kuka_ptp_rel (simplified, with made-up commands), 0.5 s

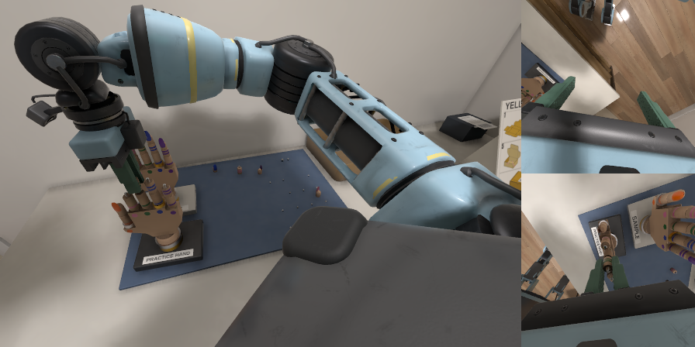R joints 134 32 -89 91 -78 99 11, 534 -154 225, 0 0 -100, 75 -66 0, 15. L joints 142 40 -62 119 130 -115 93, 322 174 367, 0 0 -100, 0 100 0, 110. Torso joints 376. Base. Head -52 40. Camera 177 -67 487, 47 -61 -64, -79 -61 0

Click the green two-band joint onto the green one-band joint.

R: PTP_REL {A1 -1.24, A2 0.46, A3 -0.47, A4 0.65, A5 -1.04, A6 -1.11, A7 -0.04}
R: GRIP(0.0)
L: PTP_REL {A1 -0.03, A2 -0.10, A3 -0.06, A4 -0.17, A5 -0.11, A6 -0.05, A7 -0.09}
